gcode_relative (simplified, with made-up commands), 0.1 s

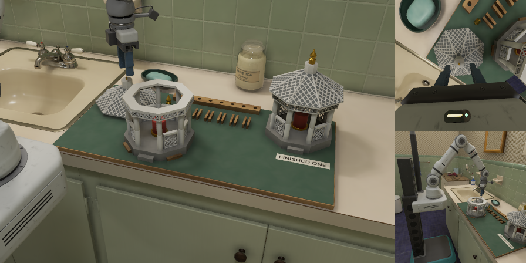R 561 -35 933, 0 0 -100, -68 -73 0, 48. Base. Camera -342 -560 1413, 78 27 -56, 34 -94 2

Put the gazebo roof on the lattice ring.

G91 G1 X0.7 Y-0.4 Z-1.4
